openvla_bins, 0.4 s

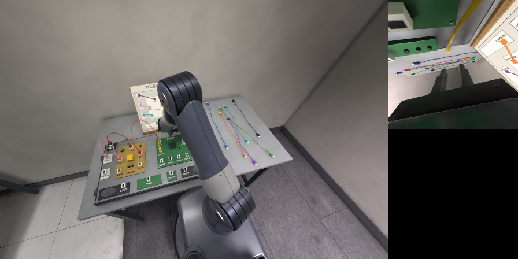R 8 -17 813, 69 3 72, -53 -65 54, 32. Base. Head -15 51. Camera 722, 0 -63 -78

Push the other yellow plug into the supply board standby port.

131 131 135 128 128 128 73 128 128 128 128 128
